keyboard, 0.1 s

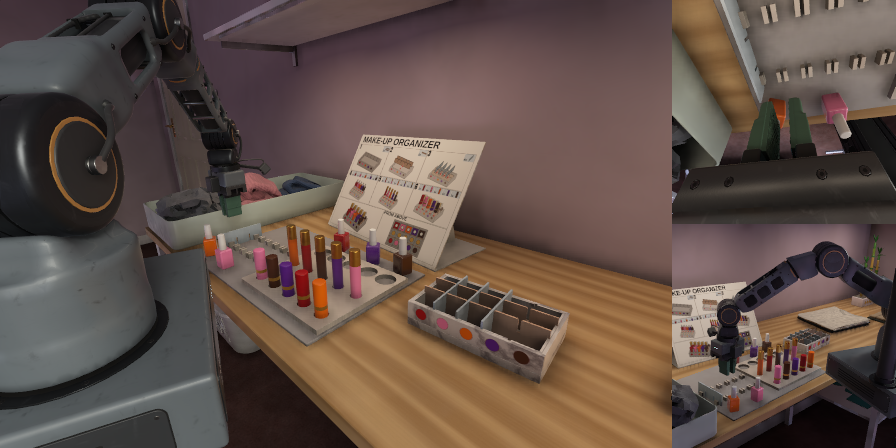R -279 242 839, 0 100 -1, 67 -1 -74, 14. Base. Camera 358, -2 33 94, 100 5 0

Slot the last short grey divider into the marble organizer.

> a8 f10 w7
